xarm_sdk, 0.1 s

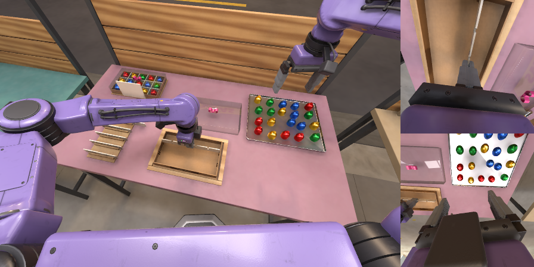R 502 -304 1104, 0 0 -100, 0 -100 0, 94. L 426 26 896, -1 -3 -100, 97 -25 0, 2. Base. Head -2 58. Camera 119 -3 1461, 53 -2 -85, -3 -100 0
right.set_servo_cartesian([502.2, -304.0, 1104.1, -180.0, -0.1, 0.0])
right.set_gripper_position(850)
left.set_servo_cartesian([425.7, 26.2, 895.9, -179.9, 1.7, 75.2])
left.set_gripper_position(18)
base.move(0.0, 0.0, 0.0)
head.move(-2.0, 57.9)

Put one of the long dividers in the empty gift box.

right.set_servo_cartesian([502.5, -303.8, 1104.0, -180.0, -0.1, 0.0])
left.set_servo_cartesian([425.7, 24.7, 884.1, -180.1, 0.5, 75.2])
left.set_gripper_position(0)
